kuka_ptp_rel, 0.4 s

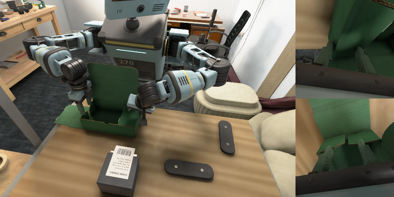R joints 127 33 -92 103 -84 90 -21, 499 -130 101, 1 0 -100, -100 -1 -1, 57. L joints 127 35 -98 94 127 -81 59, 464 104 101, -38 -35 -85, 15 -94 32, 51. Torso joints 374. Base. Camera 954 248 627, -74 -13 -66, -20 98 3

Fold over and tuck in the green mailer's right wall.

R: PTP_REL {A1 -0.25, A2 -0.15, A3 -0.17, A4 -0.16, A5 -0.14, A6 -0.17, A7 -0.02}
R: GRIP(58.0)
L: PTP_REL {A1 -0.04, A2 -11.94, A3 -5.61, A4 -6.98, A5 -5.27, A6 -10.52, A7 1.36}
L: GRIP(50.3)
SET_torso({t1 1.8})
